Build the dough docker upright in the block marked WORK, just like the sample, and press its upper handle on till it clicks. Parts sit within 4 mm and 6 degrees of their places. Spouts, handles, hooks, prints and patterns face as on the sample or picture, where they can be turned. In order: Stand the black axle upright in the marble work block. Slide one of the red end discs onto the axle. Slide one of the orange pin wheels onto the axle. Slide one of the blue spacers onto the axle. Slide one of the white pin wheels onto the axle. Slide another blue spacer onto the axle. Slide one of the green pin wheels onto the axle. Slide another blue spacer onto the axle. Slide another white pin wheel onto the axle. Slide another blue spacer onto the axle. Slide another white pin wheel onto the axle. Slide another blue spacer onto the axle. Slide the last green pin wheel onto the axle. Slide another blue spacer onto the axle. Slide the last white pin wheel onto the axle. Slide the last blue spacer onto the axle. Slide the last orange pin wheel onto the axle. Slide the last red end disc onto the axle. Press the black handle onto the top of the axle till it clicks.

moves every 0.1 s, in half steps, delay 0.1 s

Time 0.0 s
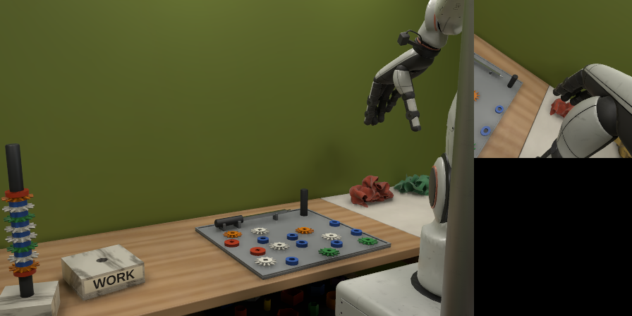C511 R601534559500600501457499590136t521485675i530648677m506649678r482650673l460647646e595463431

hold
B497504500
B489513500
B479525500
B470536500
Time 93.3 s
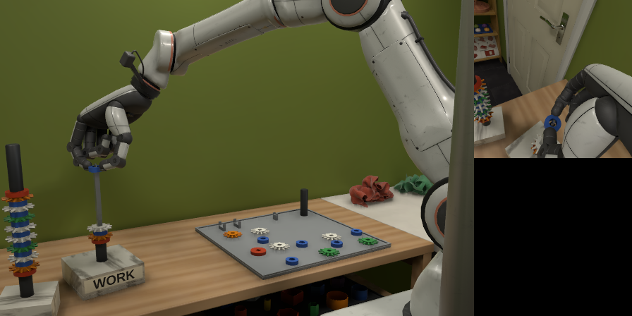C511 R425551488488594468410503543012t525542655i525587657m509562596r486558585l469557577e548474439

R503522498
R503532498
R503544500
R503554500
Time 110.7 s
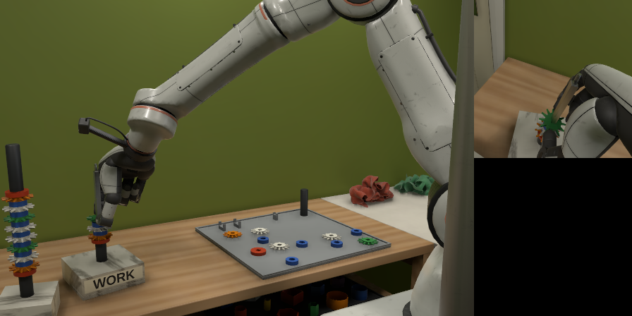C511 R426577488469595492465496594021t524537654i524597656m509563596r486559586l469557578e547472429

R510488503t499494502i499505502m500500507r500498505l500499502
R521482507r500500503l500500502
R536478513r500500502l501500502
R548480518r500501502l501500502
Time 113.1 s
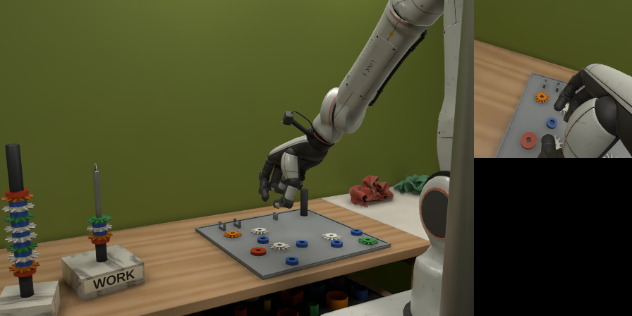C511 R521582525467594489465499594030t523531656i523602658m509562605r486557594l470555584e581463423

R564564523
R555562521500500500500
R540556515
R525552509
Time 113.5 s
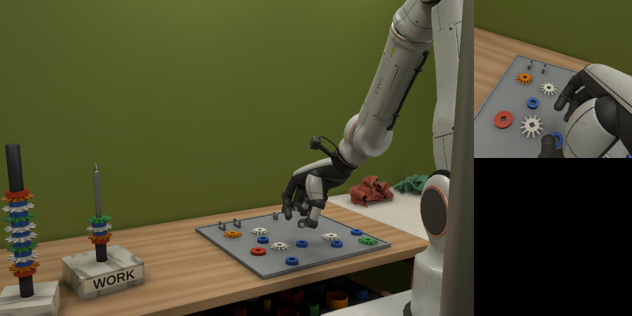C511 R535596531467594489465499594030t523531656i523602658m509562605r486557594l470555584e581465436

R512540503
R506530501
R502516499
hold
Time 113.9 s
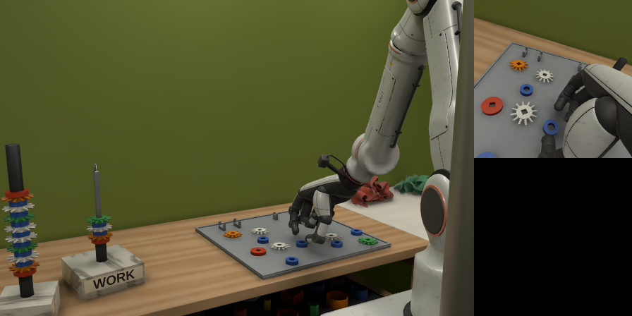C511 R539606532467594488465499594030t523531656i523602658m509562605r486557594l470555584e582468445

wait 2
R502498499
hold
R500498497
hold
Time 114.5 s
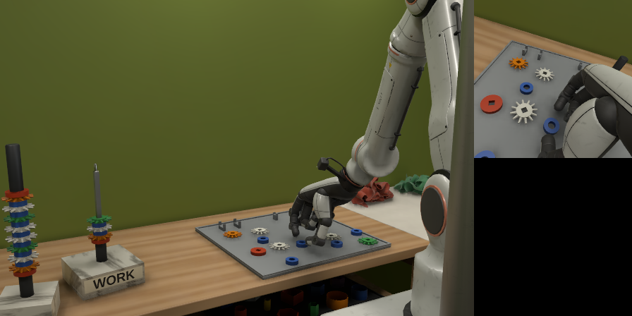C511 R539606532467594489465499594030t523531656i523602658m509562605r486557594l470555584e581468445

hold
hold
R500508500t501505498i501495498
R498516501
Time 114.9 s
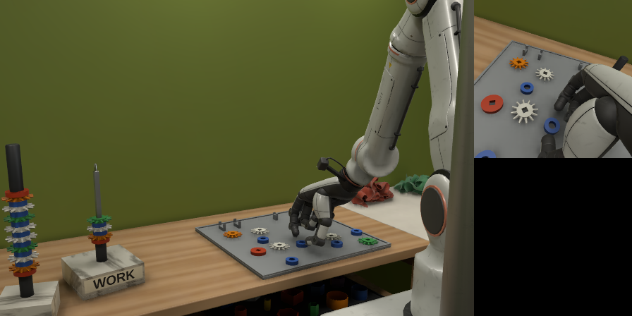C511 R539606532467594489465499594029t523531656i523602658m509562605r486557594l470555584e581468445

R500516500
R500512500i500495500
R502508499t501505500i501495500
R502504499i501495500
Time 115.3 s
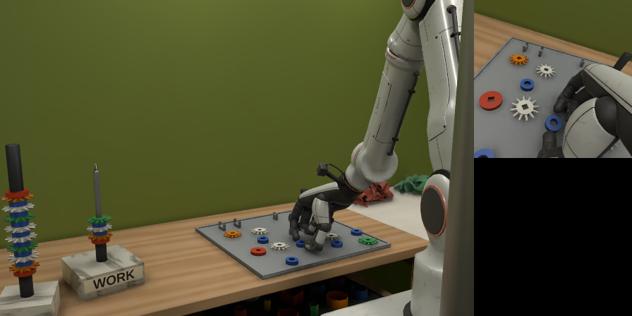C511 R539610532467594489465499594021t524536655i524595657m509562605r486557594l470555584e581469448

Ri500495500
Rt500502500i500495500
Rt500502500i501495500
Rt500503500i501495500
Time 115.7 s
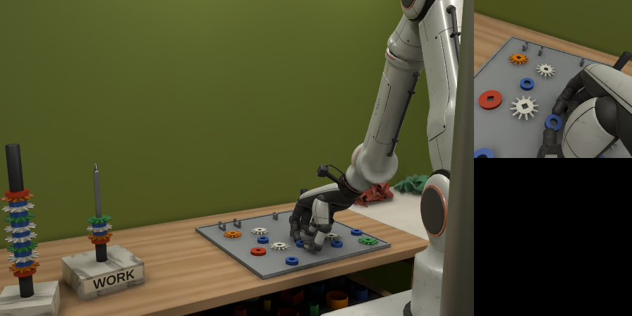C511 R539610532467594489465499594014t525541655i525590657m509562605r486557594l470555584e581469449

Rt500500499i500499499
Rt500502499i500498498m500500498r500500498l500501498
Rt500504498i500496497m500499495r500500496l501500496
Rr500500496l501501496
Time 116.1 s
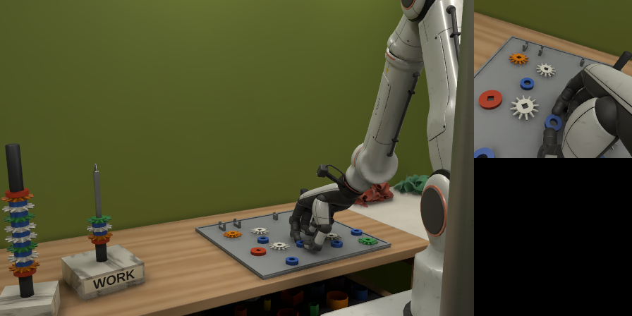C511 R539610532467594489465499594012t525541654i525588656m509562604r486557592l470556583e581469449

R500492500t500505499i501495499m500500495r500500496l501501496
R500480500t500503500i500497500m500500495r500500496l501501496
R502468499t500502500i500498500m500500496r500500496l500501497
R502462499m500501496r499501497l500501497
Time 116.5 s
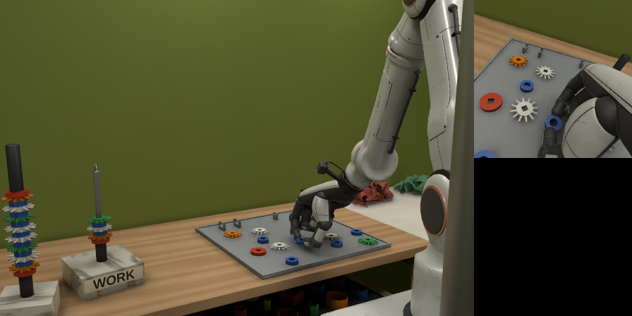C511 R539607532467594489465499594011t524542655i525587656m509562597r486557587l470557578e581469447

R502466499m500501498r499502498l500501499
R500476500
R499488498
hold
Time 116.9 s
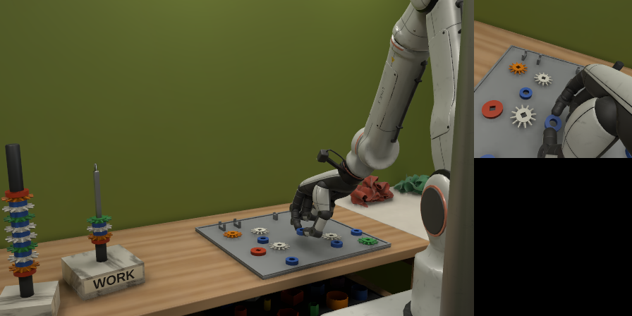C511 R539602532467594489465499594012t524542655i525587656m509563594r486558584l470558576e582467442

Rm500500501
R502500499
R499498498
R485494494m500500501l500499501
R467492488500498500500r500500501
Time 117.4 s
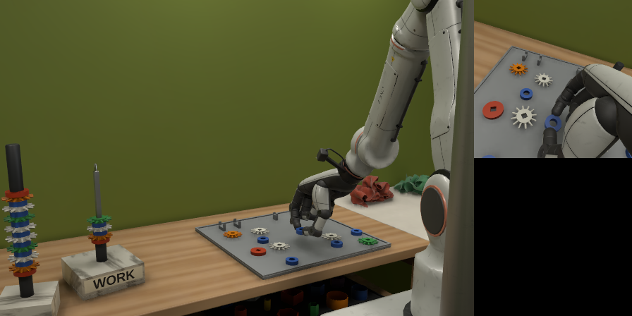C511 R538601532467594489465499594012t524541655i525587656m509563595r486558584l470558576e582467441

R451494483500496500500m500500501
R438494480500494500500l501500501
R427496476500492500500
R418496473500492500500
